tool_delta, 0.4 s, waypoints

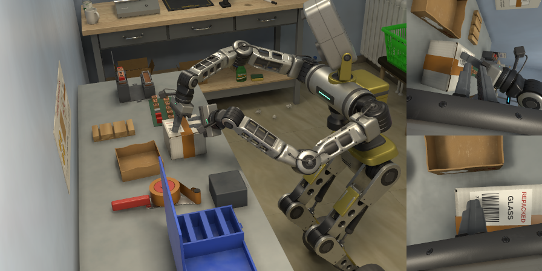R -166 975 1659, -31 94 -15, -42 0 91, 0. L -91 889 1555, -69 39 61, -12 -89 44, 12. Base. Camera 1096, -3 52 85, 100 6 0

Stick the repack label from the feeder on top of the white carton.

R498500506500499500500 L501499499500498500500 B500500500
